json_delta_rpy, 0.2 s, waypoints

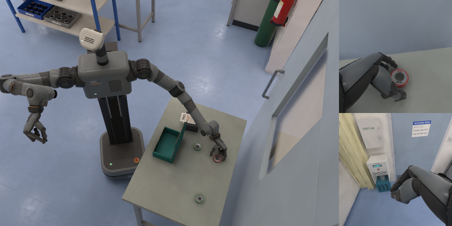R 499 -306 578, 52 36 -77, 56 -83 -1, 0, tips 15 37 123, 24 48 124, 6 44 69, -13 41 62. L 492 669 17, 49 -34 -80, -47 -88 8, 50, tips 17 -1 123, 28 -91 125, 6 -44 75, -13 -40 67. Base. Camera 1178 103 1712, -54 15 -83, 20 98 5

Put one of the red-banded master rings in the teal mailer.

{"right": {"position": {"x": -0.1, "y": -0.2, "z": -0.1}, "thumb": {"thumb_x": 1.2, "thumb_y": 4.4, "thumb_z": -1.7}, "index": {"index_x": 0.1, "index_y": 1.5, "index_z": -0.4}, "middle": {"middle_x": 0.0, "middle_y": 0.0, "middle_z": -0.1}, "ring": {"ring_x": 0.1, "ring_y": 0.0, "ring_z": 0.4}}, "left": {"position": {"x": 0.9, "y": -0.1, "z": -3.8}, "rotation": {"roll": 0.1, "pitch": 0.0, "yaw": 0.1}, "thumb": {"thumb_x": 0.1, "thumb_y": -0.4, "thumb_z": 0.8}, "index": {"index_x": 0.7, "index_y": -0.1, "index_z": 0.0}, "middle": {"middle_x": 0.0, "middle_y": 0.0, "middle_z": 0.4}, "ring": {"ring_x": 0.0, "ring_y": 0.2, "ring_z": 0.6}}, "base": {"forward": -0.1, "left": 0.0, "turn_left": 0.0}}
